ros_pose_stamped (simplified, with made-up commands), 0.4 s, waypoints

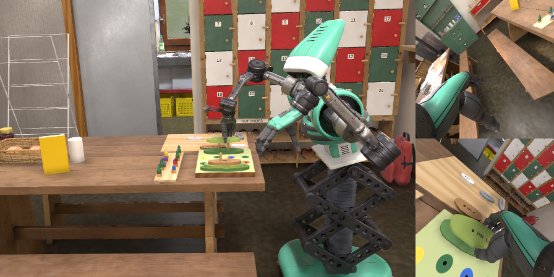R 481 -231 96, 1 0 -100, -6 -100 0, 54, tips 15 12 124, 22 81 126, 4 81 125, -12 80 122, -28 77 110. L 374 544 285, -1 0 -100, -100 0 1, 96, tips 15 12 123, 21 -106 124, 4 -106 125, -13 -107 122, -28 -104 102. Base. Camera 626 1753 693, -3 -96 -29, -100 4 -3
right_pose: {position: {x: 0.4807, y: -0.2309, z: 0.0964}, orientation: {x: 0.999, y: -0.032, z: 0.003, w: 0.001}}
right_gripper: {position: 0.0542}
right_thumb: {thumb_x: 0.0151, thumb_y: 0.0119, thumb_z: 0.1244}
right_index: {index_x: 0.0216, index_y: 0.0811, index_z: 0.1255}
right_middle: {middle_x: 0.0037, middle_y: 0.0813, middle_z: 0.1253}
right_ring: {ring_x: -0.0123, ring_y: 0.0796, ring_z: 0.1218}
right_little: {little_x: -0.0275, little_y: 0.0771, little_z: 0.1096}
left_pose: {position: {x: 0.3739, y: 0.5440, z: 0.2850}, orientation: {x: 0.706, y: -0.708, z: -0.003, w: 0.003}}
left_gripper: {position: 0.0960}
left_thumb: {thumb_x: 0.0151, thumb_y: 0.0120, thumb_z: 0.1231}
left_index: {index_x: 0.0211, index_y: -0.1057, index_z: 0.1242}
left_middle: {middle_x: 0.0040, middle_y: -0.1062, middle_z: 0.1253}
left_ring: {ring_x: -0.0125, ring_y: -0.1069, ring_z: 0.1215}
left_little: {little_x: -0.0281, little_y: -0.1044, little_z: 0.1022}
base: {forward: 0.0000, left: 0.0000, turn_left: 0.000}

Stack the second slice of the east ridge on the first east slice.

right_pose: {position: {x: 0.4806, y: -0.2303, z: 0.0693}, orientation: {x: 0.999, y: -0.032, z: 0.003, w: 0.000}}
right_gripper: {position: 0.0390}
right_thumb: {thumb_x: 0.0160, thumb_y: 0.0389, thumb_z: 0.1195}
right_index: {index_x: 0.0214, index_y: 0.0672, index_z: 0.1236}
right_middle: {middle_x: 0.0038, middle_y: 0.0734, middle_z: 0.1236}
right_ring: {ring_x: -0.0116, ring_y: 0.0759, ring_z: 0.1208}
right_little: {little_x: -0.0274, little_y: 0.0770, little_z: 0.1097}
left_pose: {position: {x: 0.3738, y: 0.5440, z: 0.2850}, orientation: {x: 0.706, y: -0.708, z: -0.003, w: 0.003}}
